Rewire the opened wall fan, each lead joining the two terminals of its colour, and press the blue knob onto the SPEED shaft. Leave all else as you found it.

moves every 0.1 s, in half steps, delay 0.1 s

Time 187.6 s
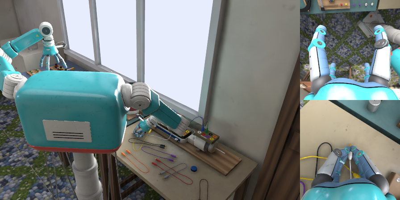C530 R481755583430571513562550561010t500493625i506500628m500517621r484500622e540688514 L361641592500600500600500495126t500573623i573500623m500427623r427500623e304620561

hold
hold
hold
hold
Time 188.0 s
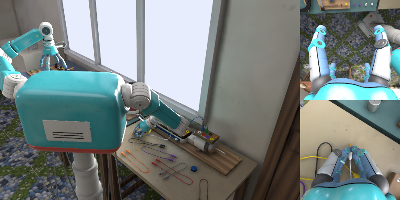C530 R481756583430571513562550561006t500495624i507500625m500515621r486500621e540688514 L361641592500600500600500495126t500573623i573500623m500427623r427500623e304620561

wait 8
Rt500506496i489500493m500496499
Rt500499498i497500496m500498500r502500500
Rt500492499i505500497m500500501r500500501
Rt500490500i508500499m500501502r499500502
hold
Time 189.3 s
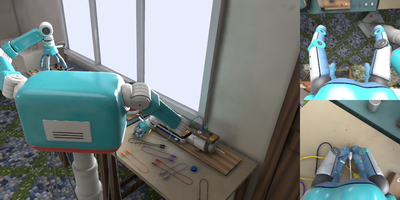C530 R481756583430571513562550561012t500489623i510500623m500515622r486500622e540688514 L361641592500600500600500495126t500573623i573500623m500427623r427500623e304620561

Rm500501502r498500502
Rt500498500i503500500m500501502
R498506496
Rt500506500i494500500m500502501r498500501
Rt500505500i495500500
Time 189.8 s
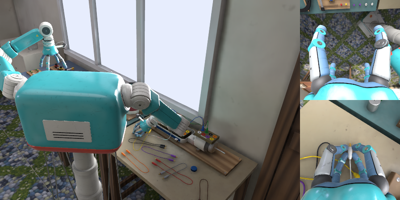C530 R482756583431571513562549561017t500485623i516500623m500515623r486500623e540688514 L361641592500600500600500495126t500573623i573500623m500427623r427500623e304620561

Rt500505500i494500500
Rt500506500i494500500
Ri494500500
Rt500506500i494500500
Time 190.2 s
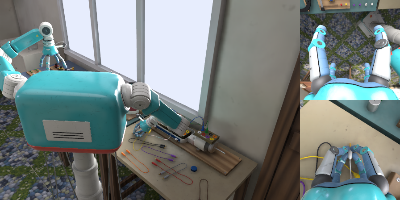C530 R481756583431571513562549561010t500492624i509500624m500515622r486500622e540688514 L361641592500600500600500495126t500573623i573500623m500427623r427500623e304620561

Rt500506499i492500501
Rt500507499i491500500
Rt500509495i483500494m500493497r507500497
Rt500522484i467500474m500474484r526500484
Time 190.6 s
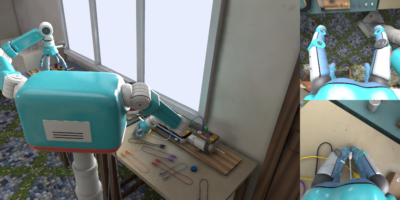C530 R481755583430571513562550561008t500494625i507500627m500515623r485500623e540688514 L361641592500600500600500495126t500573623i573500623m500427623r427500623e304620561

Rt500522485i467500476m500475485
Rt500517488i471500480m500480488r521500488
Rt500515490i472500482m500482489r519500489
Ri471500481m500480489r520500489
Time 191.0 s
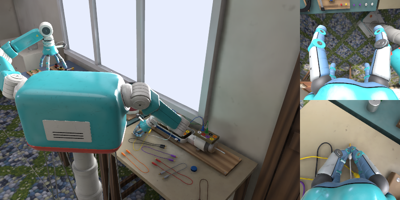C530 R481755583430570513562550561002t500497623i506500627m500513622r487500622e540688514 L361641592500600500600500495126t500573623i573500623m500427623r427500623e304620561

Rt500516489i470500479m500479488r521500487
R498506496498500499500
hold
Rt500517488i469500478m500478486r522500486
R498498496t500518487i468500476m500477485r523500485
R500482494t500519487i466500475m500476484r524500484
R515456489504498495500t500519486i465500474m500475483r525500483e536470489
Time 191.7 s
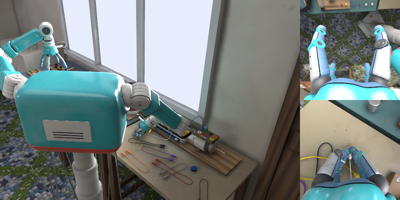C530 R481754583431571513562550560002t500498623i506500627m500513622r487500622e541688513 L361641592500600500600500495126t500573623i573500623m500427623r427500623e304620561

R540426479515494486500t500520486i465500472m500474482r527500482
R567420465524490476500t500520485i464500471m500473481r527500481
R585432457530486468500t500521484i463500469m500472480r528500479
R597444452533484462500i462500468m500471479r529500478
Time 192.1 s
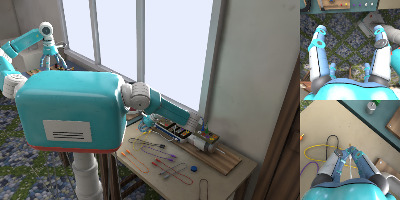C530 R494740577442579520564529571001t500498622i506500627m500513622r487500622e556674505 L361641592500600500600500495126t500573623i573500623m500427623r427500623e304620561

R600452449535480456500t500522483i461500467m500470478r530500478
R604456447535476451500t500523482i460500465m500469477r531500476
R604460447532476448500t500523481i459500464m500469476r532500475
R603460449530474444500i459500463m500468475
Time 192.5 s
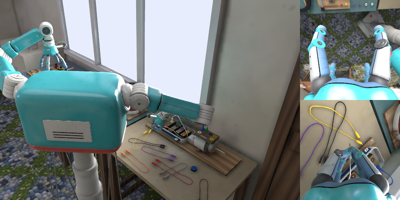C530 R517731566467588534554488583001t500498622i505500627m500513622r487500622e567653491 L361641592500600500600500495126t500573623i573500623m500427623r427500623e304620561

R603460449527472441500
R603458449523472440500t500523481
R603460449517474438500
R601462450513476440500
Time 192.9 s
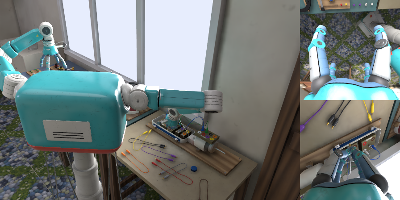C530 R540723555499589545524456587001t500498622i505500627m500513622r487500622e569630482 L361641592500600500600500495126t500573623i573500623m500427623r427500623e304620561

R599464453509478444500
R595464455506480447500
R597466455502480449500t500524480i458500461m500467473r533500473e468392573
R597472462500482455500e473430559
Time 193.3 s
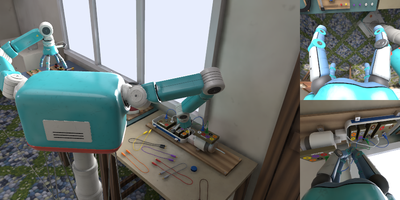C530 R561715546525582551490450586001t500498622i505500627m500513622r487500622e565606491 L361641592500600500600500495126t500573623i573500623m500427623r427500623e304620561

R591488486500488463500t500523481i459500463m500468475r532500474e495488509
R575508504499492473500
R551518515499496486500r532500475
R526514519
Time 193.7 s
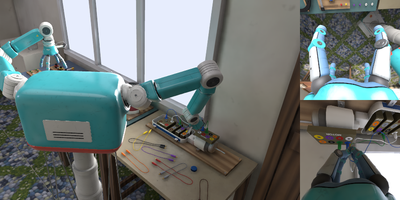C530 R577716546537576553474454585001t500498622i505500627m500513622r487500622e566609489 L361641592500600500600500495126t500573623i573500623m500427623r427500623e304620561

R508506512
hold
hold
hold
hold
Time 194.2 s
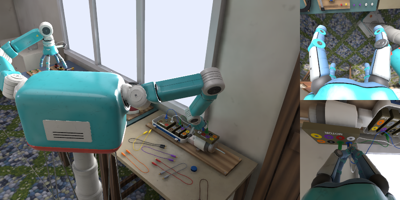C530 R578717548537576553474454585001t500498622i505500627m500513622r487500622e567612486 L361641592500600500600500495126t500573623i573500623m500427623r427500623e304620561

R497502497503502500500
R494506498504504498500
R494506498504502498500
R495504496503502500500
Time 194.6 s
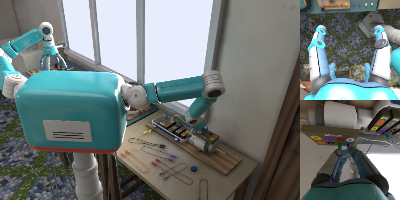C530 R577718547539575554475452584001t500498622i505500627m500513622r487500622e568616483 L361641592500600500600500495126t500573623i573500623m500427623r427500623e304620561

R497506497
R498508499
R500508500
R501508498
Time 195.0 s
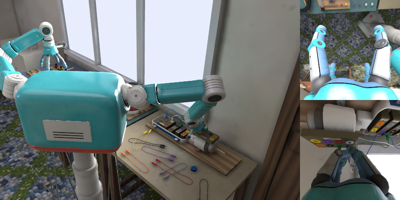C530 R577720547539575554476452584001t500498622i505500627m500513622r487500622e568619481 L361641592500600500600500495126t500573623i573500623m500427623r427500623e304620561

R500508500
R498508499
Rt500525479i458500460m500467472r534500472
Rt500527476i455500454m500464468r537500467
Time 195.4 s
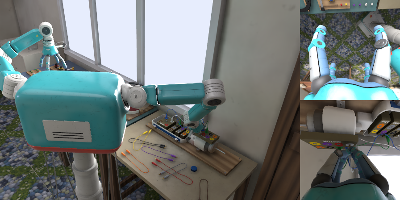C530 R577722547539574554476452584001t500499622i505500627m500513622r487500622e569622479 L361641592500600500600500495126t500573623i573500623m500427623r427500623e304620561

Rt500529472i453500447m500461462r539500462
Rt500530470i452500443m500460459r540500459
Rm500460460
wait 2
R501500498500500503500
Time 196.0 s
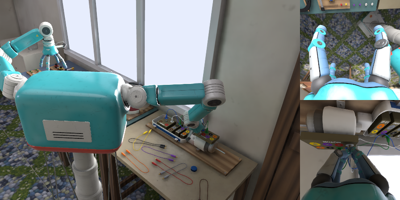C530 R577722547539574554476452584001t500499622i505500626m500513622r487500622e569622479 L361641592500600500600500495126t500573623i573500623m500427623r427500623e304620561

R501502498500502503500
R500506500
R500510500499500502500
R500514500
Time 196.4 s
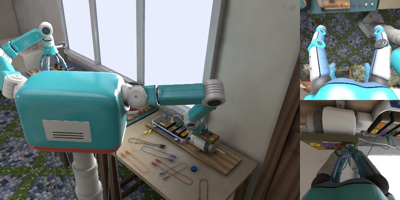C530 R577722547539575554477452584001t500499622i505500626m500513622r487500622e569623479 L361641592500600500600500495126t500573623i573500623m500427623r427500623e304620561

R500520500
R500522500i453500444
R500520500t500530471
R500524500
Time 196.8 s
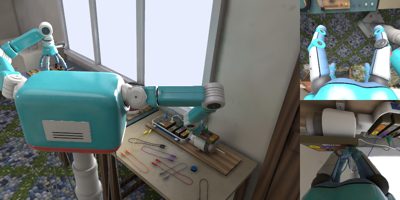C530 R577723547540574554476452584001t500499622i505500626m500513622r487500622e569626477 L361641591501600500600499495126t500573623i573500623m500427623r427500623e304620561

R500526500
hold
hold
hold
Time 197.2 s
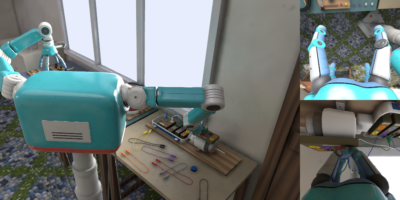C530 R577724547540574554476451584001t500499622i505500626m500513622r487500622e569627477 L360641591501600501600499495126t500573623i573500623m500427623r427500623e304620561

R501514498
R501502498
R500498500
R500494500
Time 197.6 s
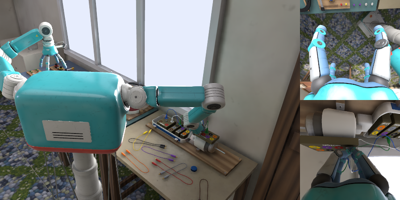C530 R577723547539575554476452584001t500499622i505500626m500513622r487500622e569624478 L361641592500600500600500495126t500573623i573500623m500427623r427500623e304620561

hold
Rt500528474i454500450m500462464r538500464
R500496500t500519483i464500466m500469475r531500475
R500498500t500499496i488500488m500488493r512500493
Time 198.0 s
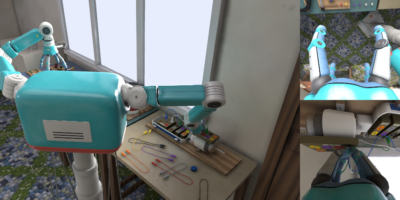C530 R577723547538575553477452585000t500499622i505500626m500513622r487500622e569624478 L361641592500600500600500495126t500573623i573500623m500427623r427500623e304620561

Rt500484501i512500497m500504500r496500500
Rt500484502i513500497m500507501r494500501
Ri512500499m500507501r494500501
Rt500494501m500506501r495500501
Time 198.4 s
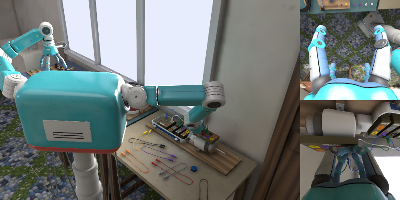C530 R577723547539575553477452585017t500486622i513500623m500517622r483500623e569624478 L361641592500600500600500495126t500573623i573500623m500427623r427500623e304620561

Rt500495502m500502501
Rt500495501m500499500r499500500
R500498494r501500500
R495488488t500494502i502500501
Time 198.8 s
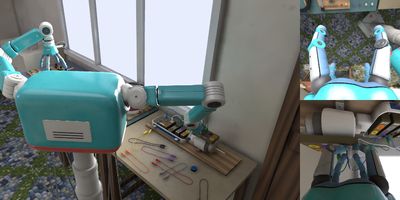C530 R577723548539575554477452584022t500484622i518500623m500520623r480500623e569624478 L361641592500600500600500495126t500573623i573500623m500427623r427500623e304620561

R486476480500502503500
R467470468505506510500t500498501
R447474460507510519500t500502500
R435486459511516533500
